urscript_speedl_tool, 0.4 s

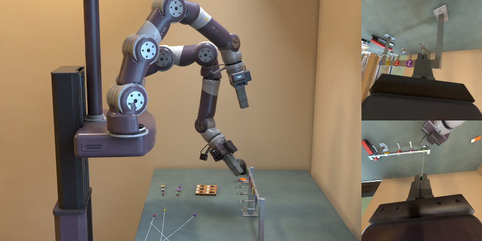R 224 317 1791, 26 97 2, -7 0 100, 6. L 212 576 1816, 53 70 -47, 67 0 75, 0. Camera 1556, 0 21 98, 100 0 0

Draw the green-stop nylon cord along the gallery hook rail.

speedl(in_tool([-0.009, -0.001, -0.031, 0.00, 0.00, 0.00]), a=5) # right
rq_move(255) # right
speedl(in_tool([-0.026, 0.001, -0.025, 0.00, 0.00, 0.00]), a=5) # left
rq_move(255) # left
